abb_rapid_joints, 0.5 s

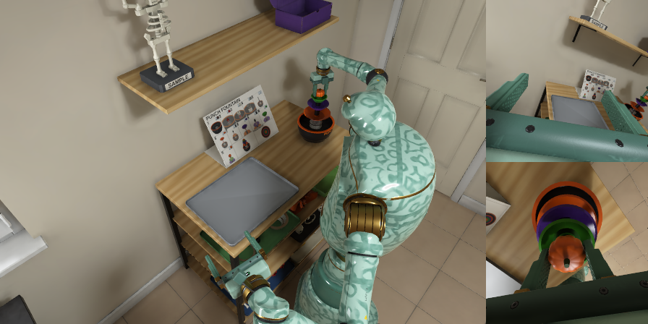R joints 92 102 -87 75 126 -112 -111, 245 -710 284, 1 0 -100, -86 -51 0, 48. L joints -4 54 51 112 -82 83 -51, 383 422 499, 70 -71 -7, -69 -70 16, 110. Torso joints 459. Base. Camera 182 870 1289, 22 -68 -70, -96 -27 -4
T_ROB_R: MoveAbsJ [91.5,102.0,-86.9,75.0,126.1,-111.8,-111.2], vmax, fine, tool0;
T_ROB_R: g_MoveTo 48.4;
T_ROB_L: MoveAbsJ [-4.2,54.1,50.7,111.9,-82.5,83.0,-51.3], vmax, fine, tool0;
T_ROB_L: g_MoveTo 110.0;
Set_torso [459.2];
Set_base [0.0,0.0,0.0];

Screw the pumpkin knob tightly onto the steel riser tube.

T_ROB_R: MoveAbsJ [85.3,101.8,-82.5,74.1,127.3,-110.0,-46.4], vmax, fine, tool0;
T_ROB_R: g_MoveTo 43.9;
T_ROB_L: MoveAbsJ [-4.2,54.2,50.8,111.9,-82.5,83.0,-51.2], vmax, fine, tool0;
